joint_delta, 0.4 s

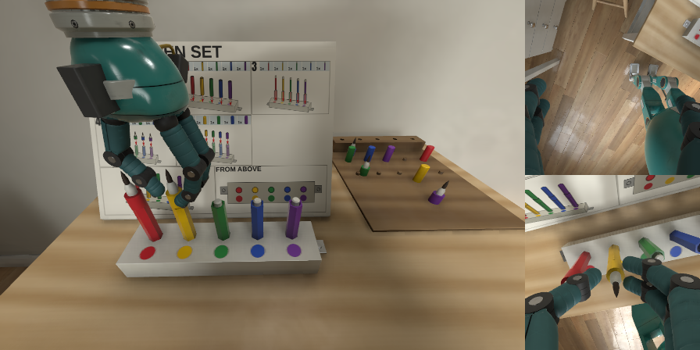R joints 87 33 -75 102 84 -86 -151, 392 -6 129, 0 0 -100, -55 -84 0, 21, tips 0 -20 145, 12 18 147, -12 18 147. L joints 6 129 23 107 -47 94 -60, 313 358 418, 0 -1 -100, 1 -100 1, 126, tips 0 75 145, 12 -74 147, -12 -74 147. Torso joints 486. Base. Head -24 37. Camera 188 -35 277, 73 -33 -60, -41 -91 0

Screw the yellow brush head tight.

R499501500501498501495492t500504500i500495500m500495500 B500500500
